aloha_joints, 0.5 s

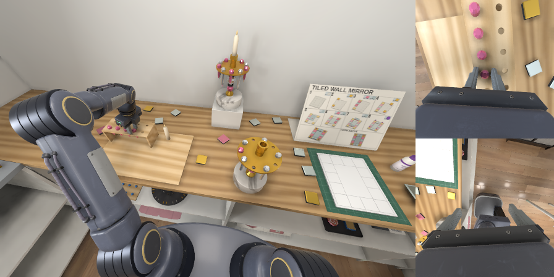R joints -3 -32 -27 88 -35 110 41, 118 -483 1192, 0 0 -100, -98 -21 0, 110. L joints 12 30 -9 77 -31 60 68, 522 458 965, 7 25 -97, 97 -26 0, 29. Torso joints 493. Base. Head 8 49. Camera 49 11 1504, 65 9 -75, 14 -99 0
[0.205, 0.531, -0.157, 1.352, -0.540, 1.042, 1.188, 0.27, -0.052, -0.559, -0.466, 1.528, -0.609, 1.917, 0.721, 1.00, 0.493, 0.000, 0.000, 0.000, 0.141, 0.855]

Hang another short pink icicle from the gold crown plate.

[0.205, 0.531, -0.158, 1.352, -0.540, 1.045, 1.187, 0.13, -0.052, -0.559, -0.466, 1.528, -0.609, 1.917, 0.721, 1.00, 0.493, 0.000, 0.000, 0.000, 0.141, 0.855]
